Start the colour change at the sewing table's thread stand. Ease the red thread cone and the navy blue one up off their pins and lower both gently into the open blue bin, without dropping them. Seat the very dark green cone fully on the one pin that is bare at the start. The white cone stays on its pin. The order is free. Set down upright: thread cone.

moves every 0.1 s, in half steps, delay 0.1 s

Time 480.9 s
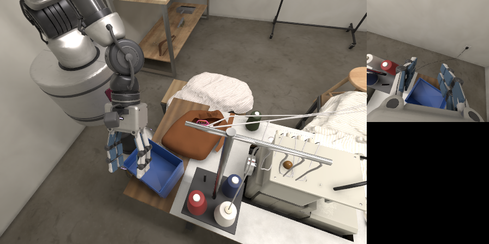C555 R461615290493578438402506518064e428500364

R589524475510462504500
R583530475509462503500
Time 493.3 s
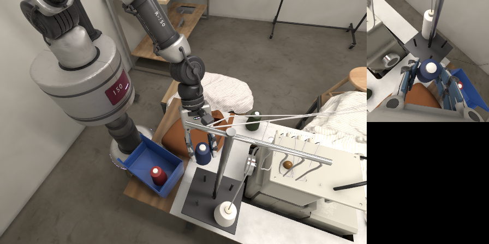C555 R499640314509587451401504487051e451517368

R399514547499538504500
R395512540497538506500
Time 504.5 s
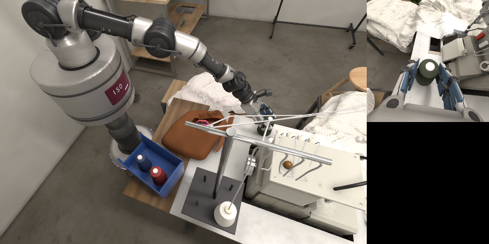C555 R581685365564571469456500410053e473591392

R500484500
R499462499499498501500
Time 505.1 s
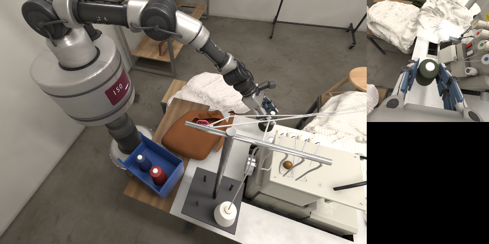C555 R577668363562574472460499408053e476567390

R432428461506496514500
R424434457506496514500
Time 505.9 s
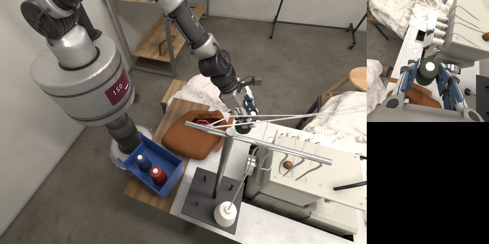C555 R544646344552584482466501406053e462528375

R413474452504498501500
R410472449504498499500
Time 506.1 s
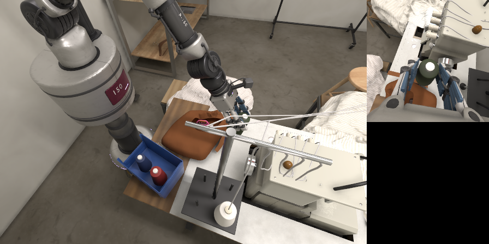C555 R535643339551584484467503406053e457523371

R409472448504500496500
R410474446503500494500
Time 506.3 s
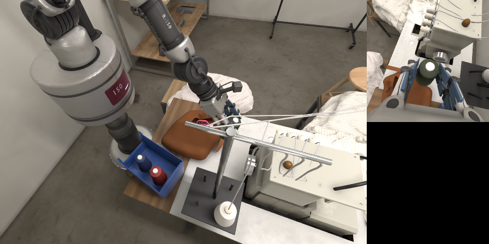C555 R525640334553584486468505406053e451518366

R413476443500502494500
R414474439498502493500
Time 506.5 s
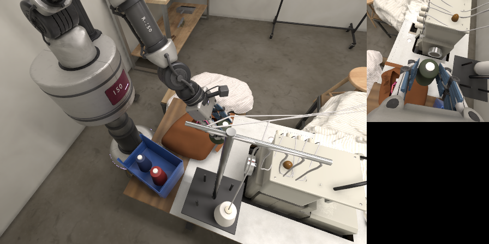C555 R519638330554583486468506406053e448516364

R417472436497504492500
R418472435496506490500
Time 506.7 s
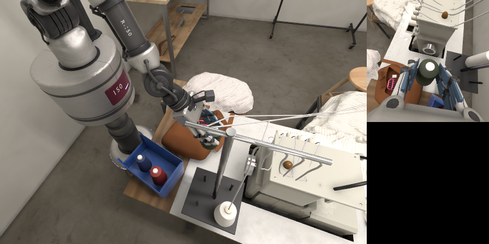C555 R507634321558580485467506406053e439511358

R425472433491506489500
R431470430490506487500
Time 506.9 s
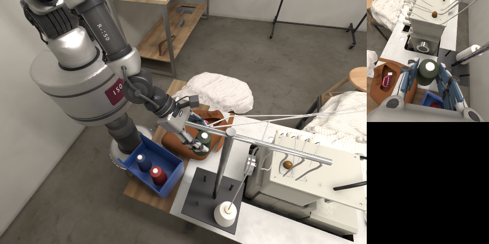C555 R499631314561577481465505407053e433509355

R444474437490506490500
R461478448490506493500
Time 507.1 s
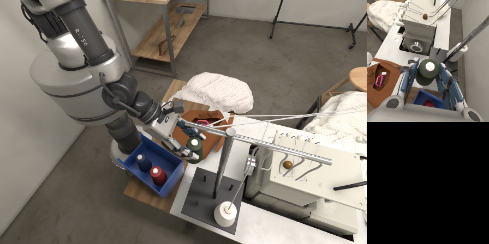C555 R493628307563574477463503407053e428508352

R477486464491504494500
R485490475493502496500
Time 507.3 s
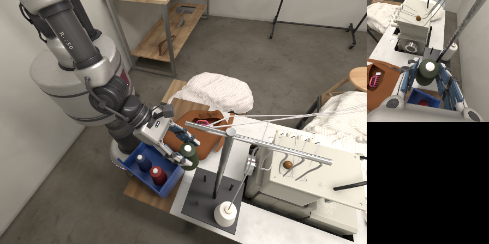C555 R490626303565572474462501408053e426508351

R490494485
hold
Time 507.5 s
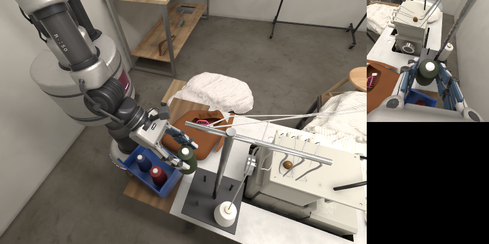C555 R489626301565571473461500408053e425508350

R500498500
hold
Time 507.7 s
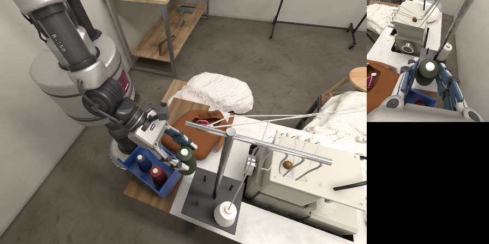C555 R489626301565571472461500408053e425508351

hold
R513500496
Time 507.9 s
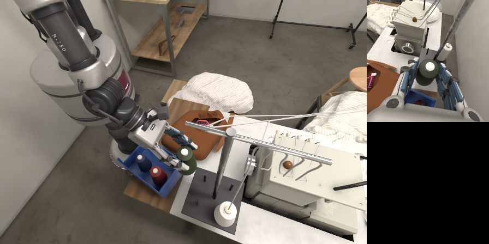C555 R489626301565571472461500408053e425508351

R531500488
R544500484
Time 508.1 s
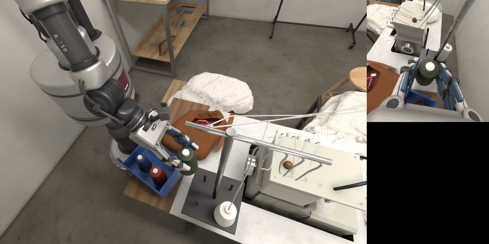C555 R492626300565571473461500408053e426509350

R545502482
R544506484
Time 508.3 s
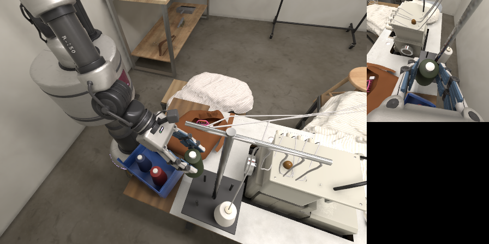C555 R497626298565571473461500408053e429510350

R539514485
R531526488
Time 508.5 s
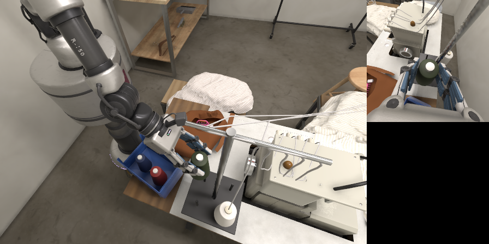C555 R501627297565571473461500408053e431513349

R517540491
R504546496
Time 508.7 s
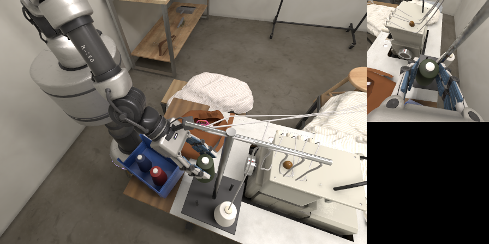C555 R503630296565571473461500408053e432515348

R500546500
R500540500
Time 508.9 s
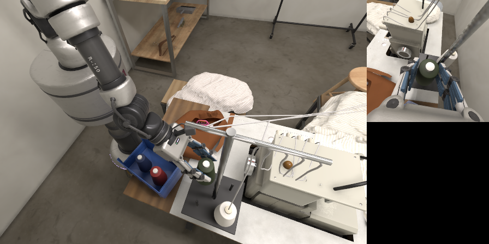C555 R503637296565571473461500408053e435520345

R499536501
R499532501
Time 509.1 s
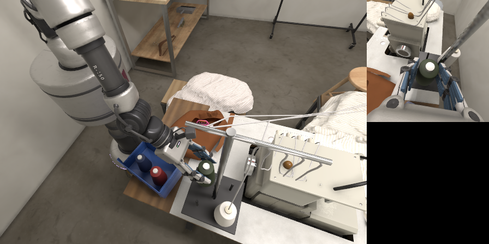C555 R504640295565571473461500408053e436522345

R500526500
R500522500
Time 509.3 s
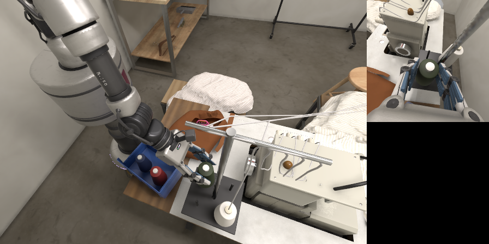C555 R503644296565571473461500408053e437526343

R500518500
R499516501
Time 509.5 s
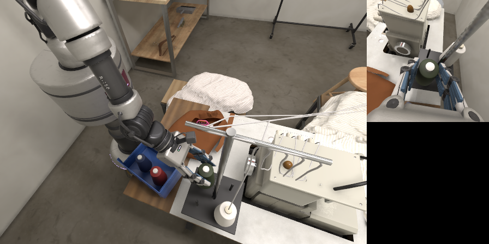C555 R503646296565571473461500408053e438527342

R500512500
R500508500
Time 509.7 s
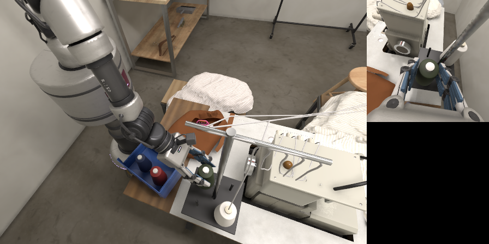C555 R504647296565571472461500408053e438528342

hold
R499506501500500500500
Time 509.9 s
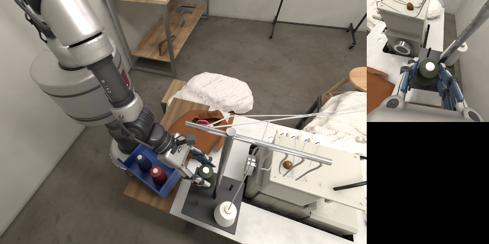C555 R503647295565571473461500408053e438528342

hold
hold
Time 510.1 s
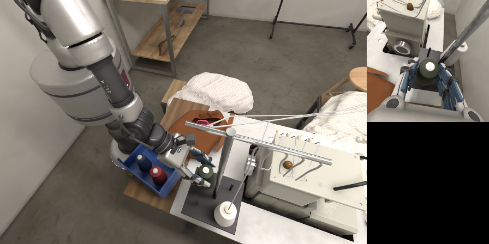C555 R503647295566570473461500408053e438528342

R499506501501500501513
hold
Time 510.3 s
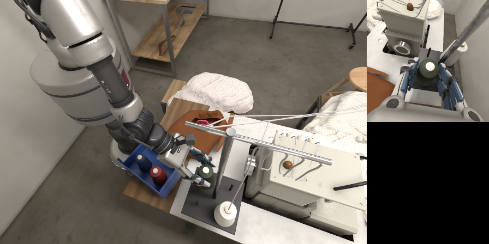C555 R503647296565571473461500408054e438529342

R500504500
hold
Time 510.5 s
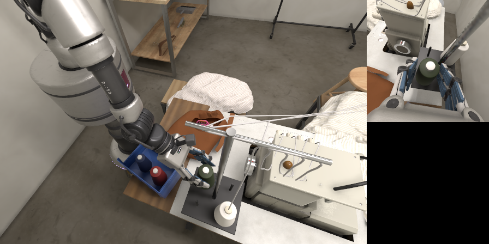C555 R503648296565571473461500408066e438529341

hold
R493486504
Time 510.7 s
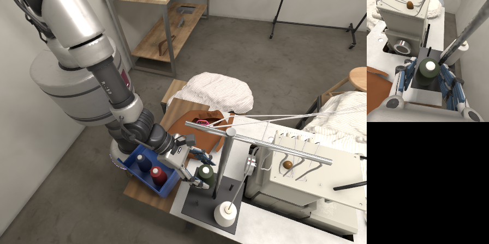C555 R503648296565571473461500408066e438529341

R483468509
R472450512
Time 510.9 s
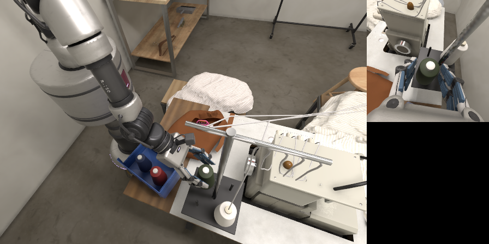C555 R502645296565571473461500408066e437526343

R463440515499500499534
R452436518
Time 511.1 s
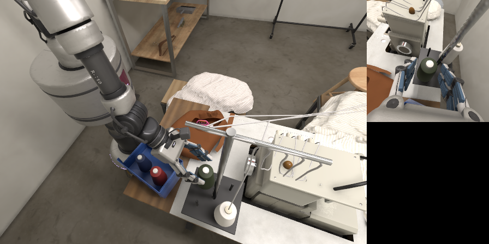C555 R498639298566570472461500408066e433520345

R438436524
R430438527501500501500
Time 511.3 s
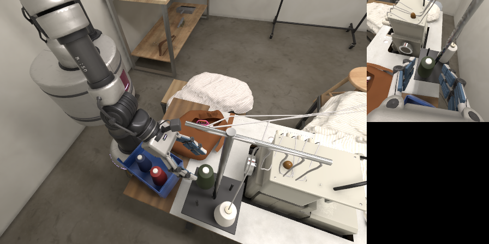C555 R492632300566570472461500408079e428513347

R430440529
R441452526
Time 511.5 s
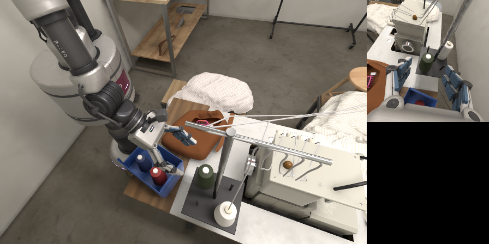C555 R484625303565571472461500408096e422506351

R456466522
R475482512
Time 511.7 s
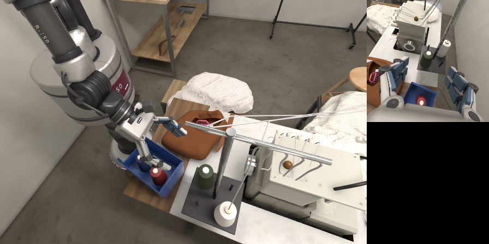C555 R479621306565571472461500408100e418502354

hold
hold
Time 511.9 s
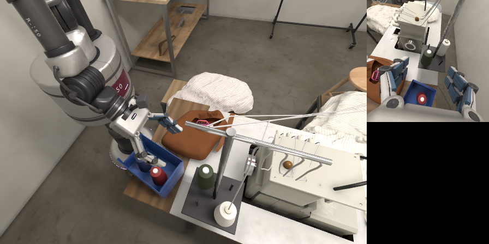C555 R478620306565571473461500408100e417501354

hold
hold
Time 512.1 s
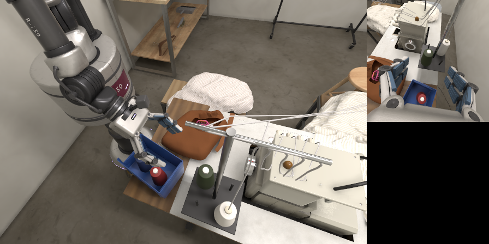C555 R478620306565571473461500408100e417501354

hold
hold
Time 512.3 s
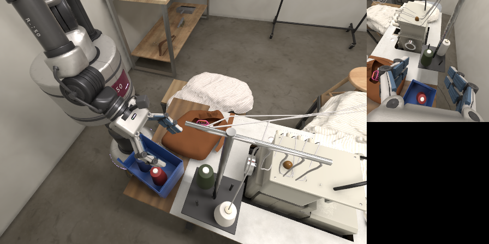C555 R478620306565571473461500408100e417501354

hold
hold
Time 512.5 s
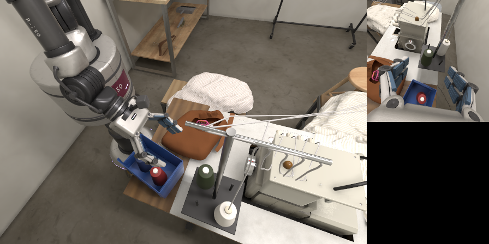C555 R478620306565571473461500408100e418501354

hold
hold
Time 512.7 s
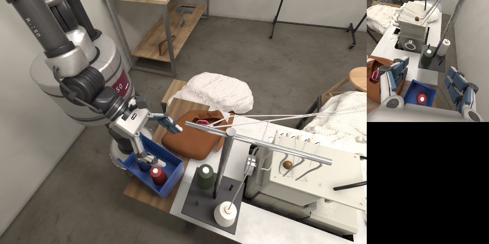C555 R478620306565571473461500408100e418501354

done
